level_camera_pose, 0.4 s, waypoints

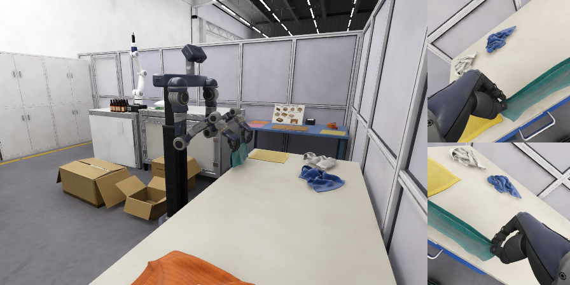R 133 402 1381, 7 99 12, 92 -2 -38, 2, tips 16 32 125, 21 49 125, 8 49 125, -13 46 122, -28 49 109. L 234 403 1573, -6 99 -13, -84 2 54, 1, tips 16 -34 125, 22 -51 126, 2 -49 125, -13 -47 122, -27 -49 109. Base. Camera 1346, 0 25 97, 100 -1 0
R533601595507599512592498462002t500500500i500500500m500500500r500500500l500500500 L559601643494599487416502554001t500500500i500500500m500500500r500500500l500500500 B500500500

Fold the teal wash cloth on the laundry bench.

R521604601506599512594498465000t504540481i497479489m497491495l500501500 L547604649494599488414501551000t504459480i496524488m503510495
